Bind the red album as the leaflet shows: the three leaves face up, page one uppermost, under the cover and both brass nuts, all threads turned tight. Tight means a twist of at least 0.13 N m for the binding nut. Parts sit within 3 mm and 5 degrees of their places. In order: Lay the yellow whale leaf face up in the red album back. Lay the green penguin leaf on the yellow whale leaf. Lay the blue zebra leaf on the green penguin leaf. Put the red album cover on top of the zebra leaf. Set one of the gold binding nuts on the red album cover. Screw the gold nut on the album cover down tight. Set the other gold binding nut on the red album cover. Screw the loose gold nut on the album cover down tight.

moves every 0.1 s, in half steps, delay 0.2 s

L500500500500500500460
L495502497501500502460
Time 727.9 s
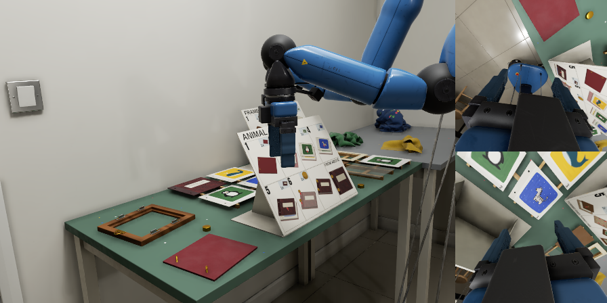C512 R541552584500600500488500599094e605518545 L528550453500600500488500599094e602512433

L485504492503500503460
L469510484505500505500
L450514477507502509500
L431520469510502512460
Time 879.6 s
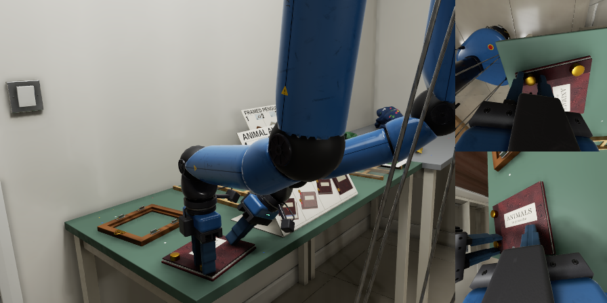C512 R496601463432573504552544573000e604524437 L482603435500600500426500567032e525524371

L499500502500392500468
L500500500500434500500
L498500499500478500500
hold
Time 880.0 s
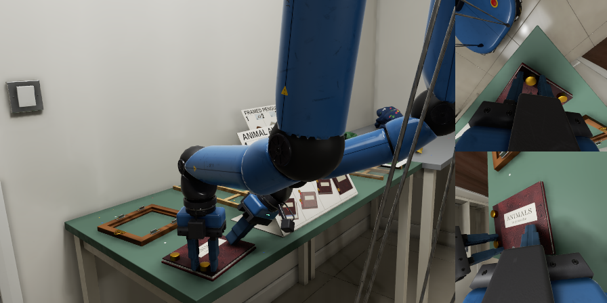C512 R496601463432573504552544573000e604524437 L482603435500600500401500512032e525523371

L499500502
hold
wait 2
L499500502500548500500
L499500502500598500500
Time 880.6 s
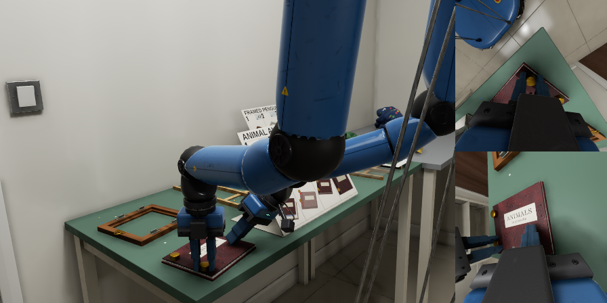C512 R496601463432573504552544573000e604524437 L482603435500600500401500510022e525524371

L499500502500614500500
L499500502500616500500
L499500502500616500500
L499500502500616500500
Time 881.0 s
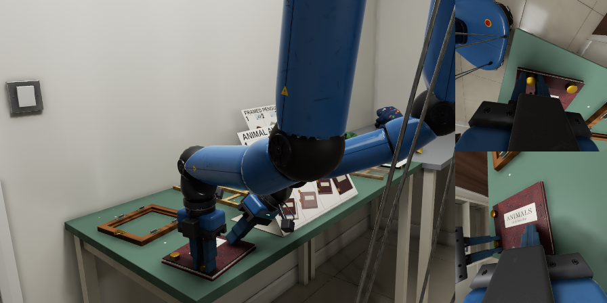C512 R496601463432573504552544573000e604524437 L482603435500600500430500572022e525523371

L499500502500616500500
L499500502500616500500
L499500502500618500500
L500500500500618500500
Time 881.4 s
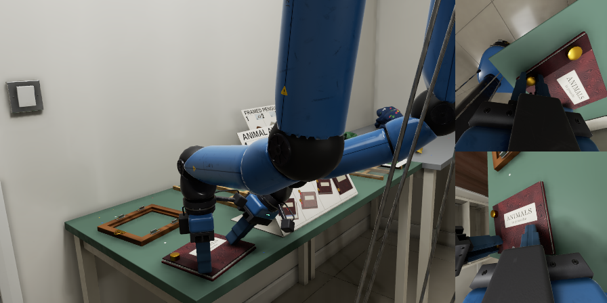C512 R496601463432573504552544573000e604524437 L482603435500600500523500597022e525523371

L500500500500616500500
L500500500500616500500
L500500500500616500500
L500500500500616500500
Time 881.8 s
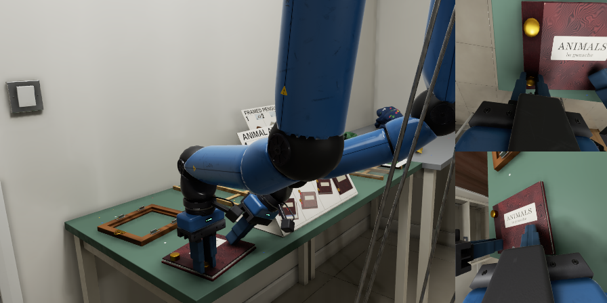C512 R496601463432573504552544573000e604524437 L482603435500600500585500552022e525523371

L500500500500616500500
L498500499500616500500
L498500499500616500500
L498500499500616500500
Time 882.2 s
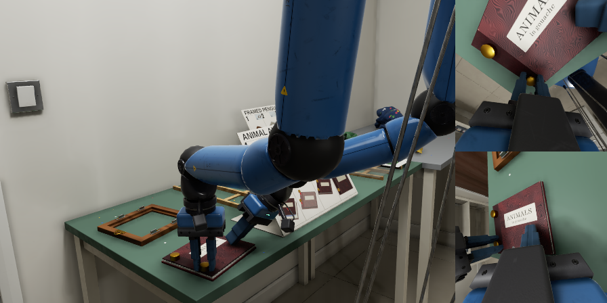C512 R496601463432573504552544573000e604524437 L483603435500600500590500456022e525523371

L497500501500616500500
L497500501500616500500
L497500501500616500500
L497500501500616500500
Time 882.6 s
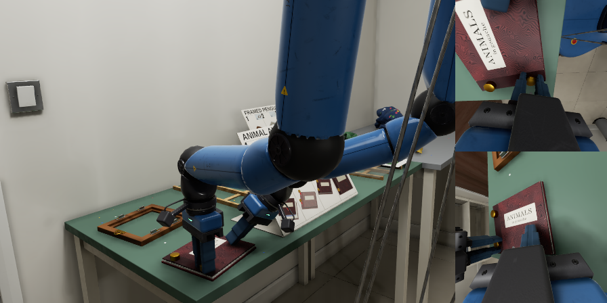C512 R496601463432573504552544573000e604524437 L483603435501600500522500403022e525523371

L497500501502616501500
L497500501502610501510
L497500501500568500500
hold
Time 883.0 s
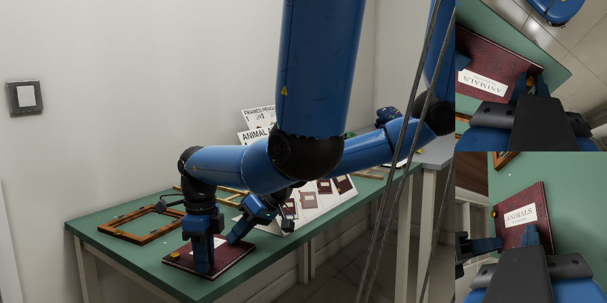C512 R496601463432573504552544573000e604524437 L483603435500600500440500420022e525523371

hold
hold
L499500502500500500500
hold
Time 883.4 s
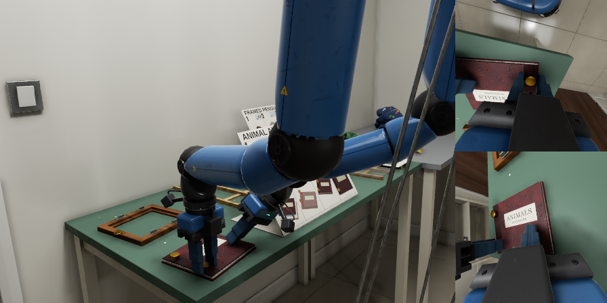C512 R496601463432573504552544573000e604524437 L482603435500600500432500426032e525523371

hold
L500502500500450500500
L500502500500400500500
L499500502500386500500
L499500502500384500500
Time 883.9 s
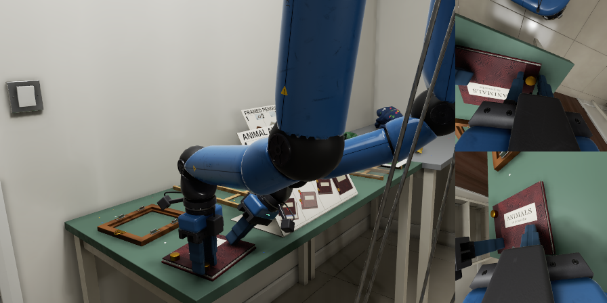C512 R496601463432573504552544573000e604524437 L482603435500600500474500403032e525523371

L499500502500384500500
L498500499500384500500
L498500499500384500500
L499502502500384500500
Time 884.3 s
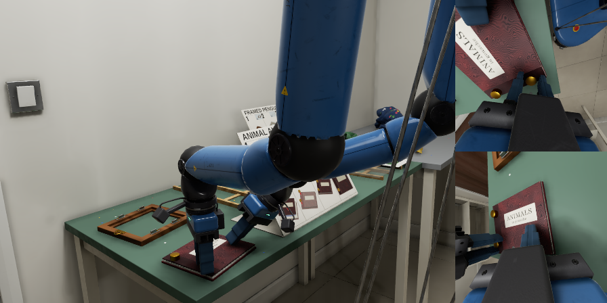C512 R496601463432573504552544573000e604524437 L482603435500600500550500413032e525524371

L499502502500384500500
L499500502501384498500
L499500502501384498500
L499500502498384499500
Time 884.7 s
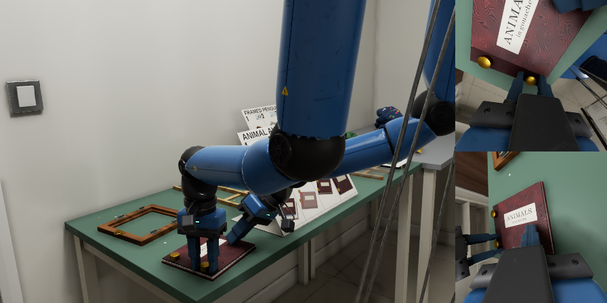C512 R496601463432573504552544573000e604524437 L482603435500600501600500495032e525524371

L499500502498384499500
L498500499500384500500
L498502499500384500500
L499502502500384500500
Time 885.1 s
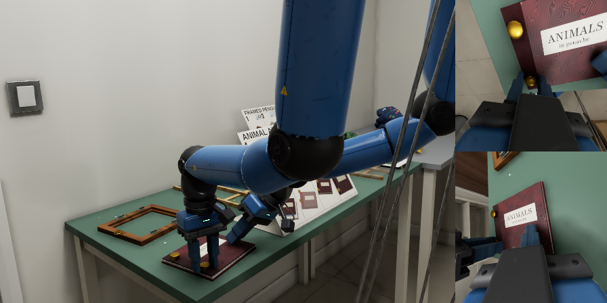C512 R496601463432573504552544573000e604524437 L482603435500600500566500575032e525523371

L499500502500384500500
L500500500500384500500
L500500500500384500500
L499500502500384500500
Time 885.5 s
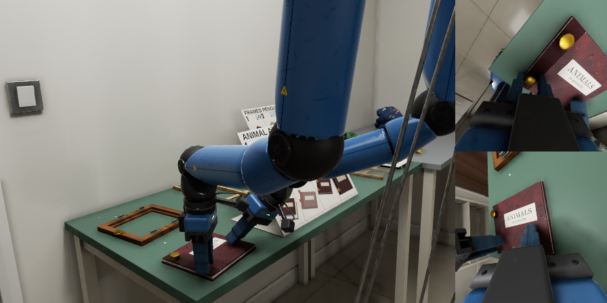C512 R496601463432573504552544573000e604524437 L482603435500600500483500599032e525523371

L499500502500384500500
L499502502500384500500
L497502501500384500500
L497500501500392500468
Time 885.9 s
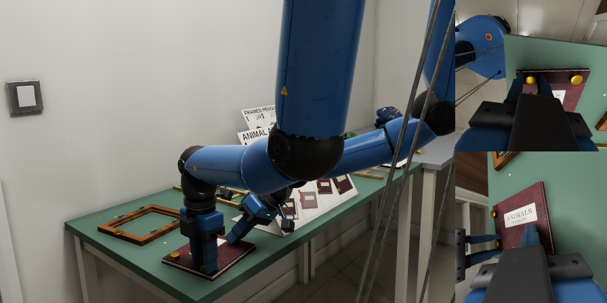C512 R496601463432573504552544573000e604524437 L482603435500600500413500549032e525523371

L500500500500432500500
hold
hold
hold
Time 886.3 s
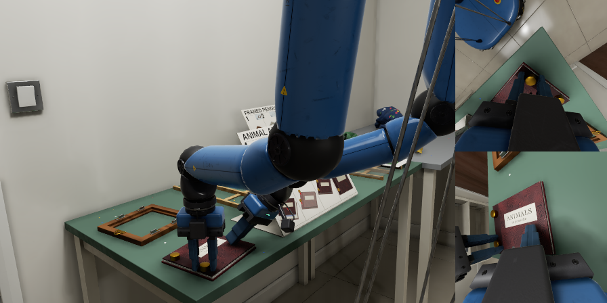C512 R496601463432573504552544573000e604524437 L482603435500600500400500510022e525523371

hold
L499500502500508500500
L499500502500546500500
L499500502500588500500
L499500502500608500500
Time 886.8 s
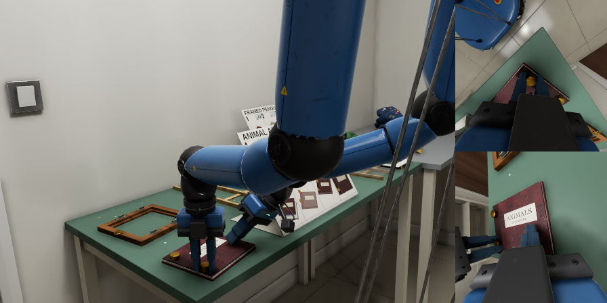C512 R496601463432573504552544573000e604524437 L482603435500600500403500525022e525523371

L499500502500612500500
L499500502500612500500
L499500502500610500500
L499500502500610500500
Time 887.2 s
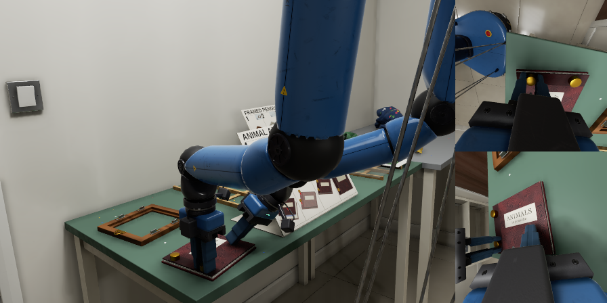C512 R496601463432573504552544573000e604524437 L482603435500600500445500584022e525523371

L499500502500610500500
L499500502500610500500
L499500502500610500500
L499500502500612500500
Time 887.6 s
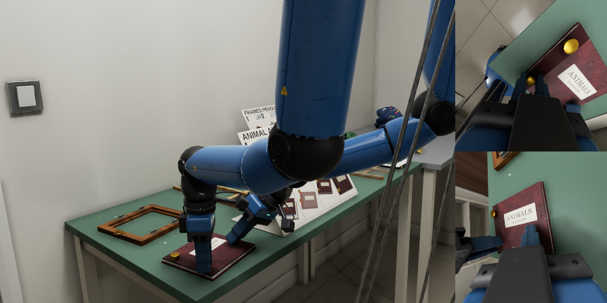C512 R496601463432573504552544573000e604524437 L482603435500600500536500593022e525523371

L500500500500612500500
L500500500500610500500
L500500500500610500500
L498500499498610499500
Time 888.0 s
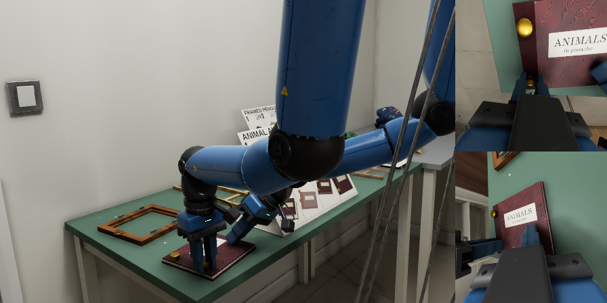C512 R496601463432573504552544573000e604524437 L482603435500600500594500534022e525524371

L497500501498612499500
L497500501500612500500
L499500502500612500500
L499500502500612500500
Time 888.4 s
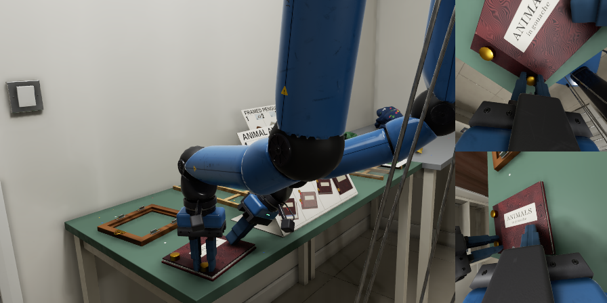C512 R496601463432573504552544573000e604524437 L482603435500600500588500452022e525523371

L497500501500612500500
L497500501500612500500
L499500502500604500500
L499500502500566500500
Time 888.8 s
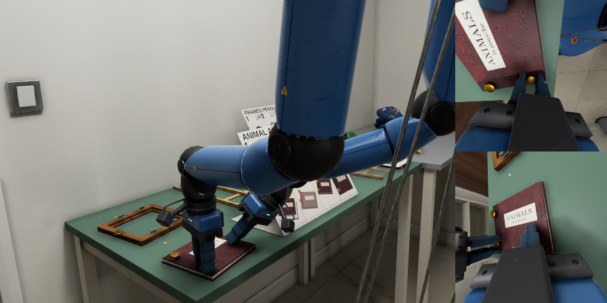C512 R496601463432573504552544573000e604524437 L482603435500600500532500405022e525523371

hold
hold
hold
L500500500500538500500
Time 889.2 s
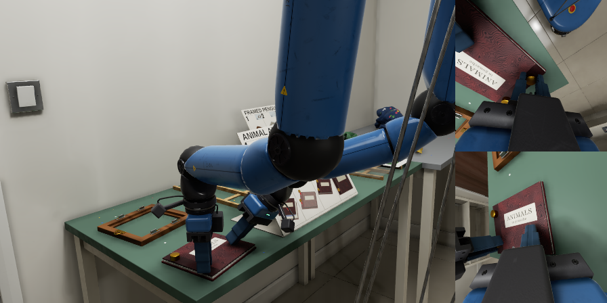C512 R496601463432573504552544573000e604524437 L482603435500600500493500400022e525523371

L500500500500576500500
L500502500500588500500
L499502502500582500500
L500502500500550500500
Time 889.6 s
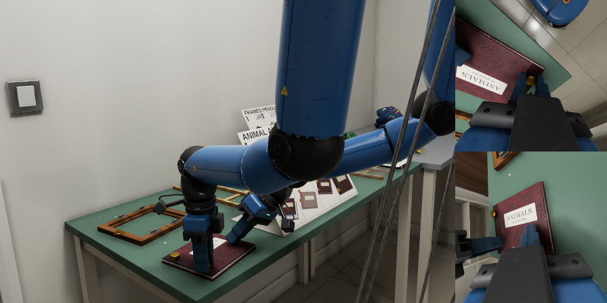C512 R496601463432573504552544573000e604524437 L482603435500600500458500409022e525523371

L499500502500518500500
hold
hold
L497500501500500500520
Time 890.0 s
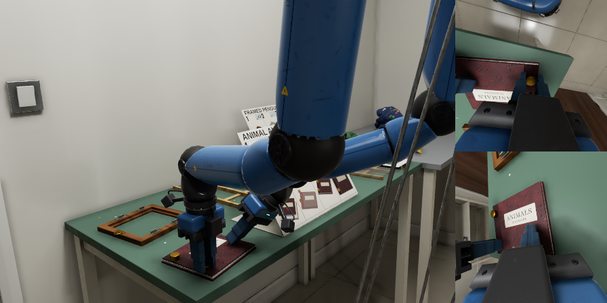C512 R496601463432573504552544573000e604524437 L482603435500600500432500426022e525523371

hold
hold
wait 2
L500502500
hold
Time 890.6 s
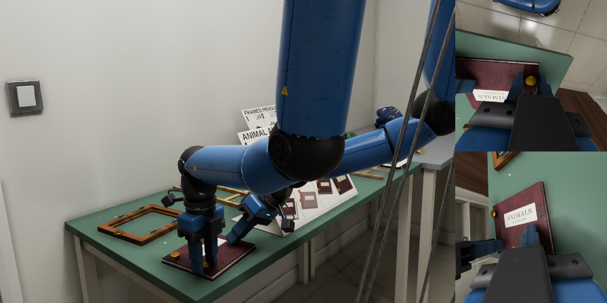C512 R496601463432573504552544573000e604524437 L482603435500600500432500426042e525523371

L499500502
R505514498 L499496502
R504512500 L499492502
R503510499 L500490500
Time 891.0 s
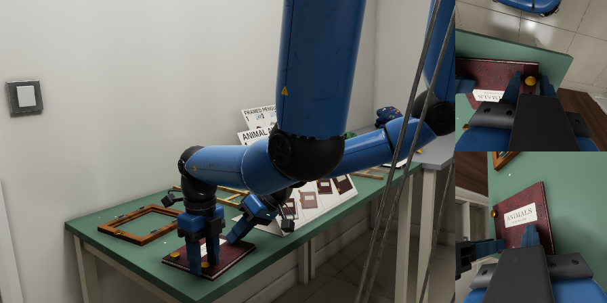C512 R496601463432573504552544573000e604524437 L482602435500600500432500426042e525523371

R503506499 L500486500
R503502499 L499482502
R501500498 L499482502
R500496500 L500482500500500500518
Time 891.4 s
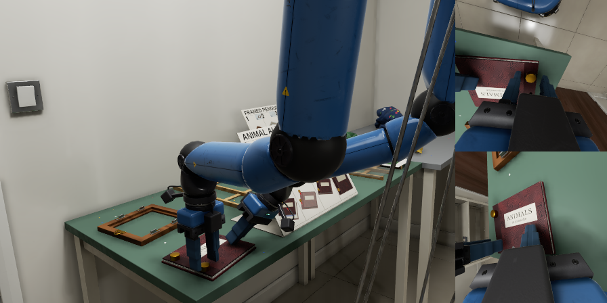C512 R496601463433574504553544573000e604524437 L482599435500600500432500426042e525524370

R500486500 L500484500
R501474498500500500540 L501486496
R509464493500500500540 L505486487
R521456489500500500540 L509482478
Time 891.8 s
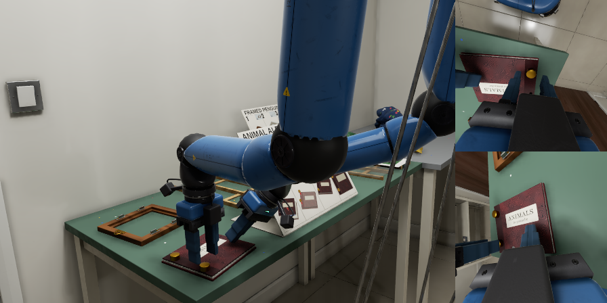C512 R496598463433574504553543573000e606524437 L482596435500600500432500426043e526524369

R537452482500500500540 L517476462
R549450474500500500540 L524470451
R552456471500500500540 L526468446
R549466474499500502537 L522470449
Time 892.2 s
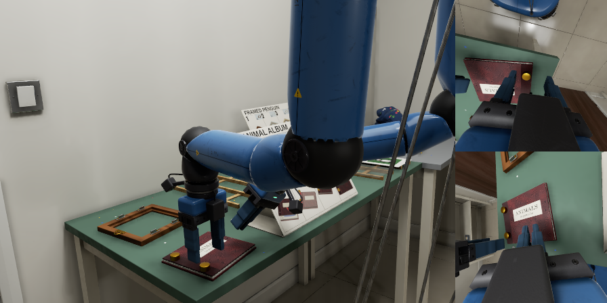C512 R505586459433575504553543573030e617524433 L486589426500600500432500426060e531524361

R538478481 L517480462
R522488487500500500500 L510488476
R509494495 L504494489
hold
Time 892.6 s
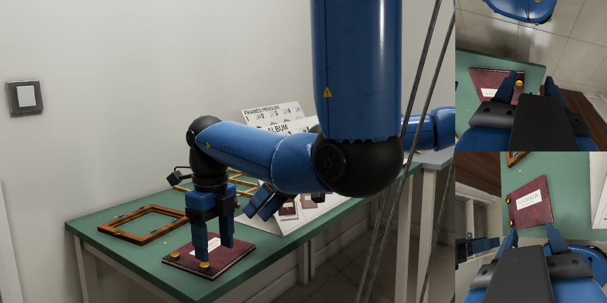C512 R513582455433574504553543573060e627522430 L490585418500600500432500426060e537524354

hold
hold
hold
hold
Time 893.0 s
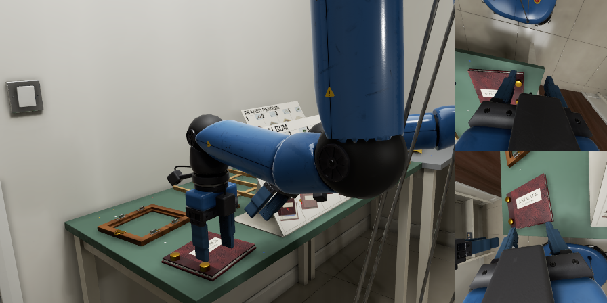C512 R512582455433574504553544573060e627522430 L490585419500600500432500426060e537524353

hold
L501500498
hold
hold
hold
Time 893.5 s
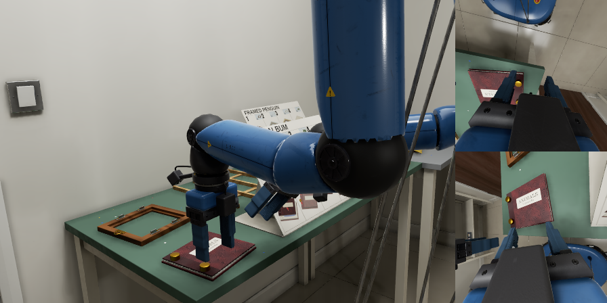C512 R512582455433574504553544573060e627522430 L490585418500600500432500426060e537524353

hold
hold
hold
hold
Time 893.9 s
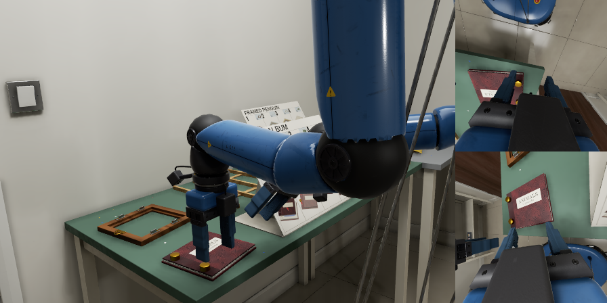C512 R513582455433574504553544573060e627522430 L490585418500600500432500426060e537524353

hold
hold
hold
hold
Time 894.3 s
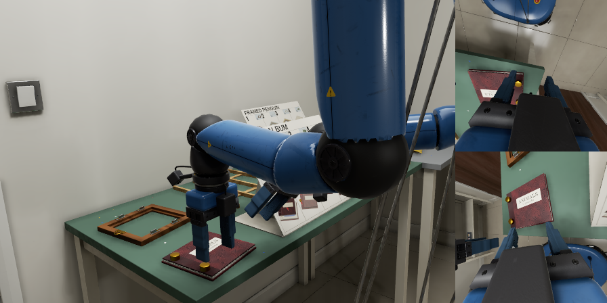C512 R512582455433574504553544573060e627522430 L490585418500600500432500426060e537524353

done
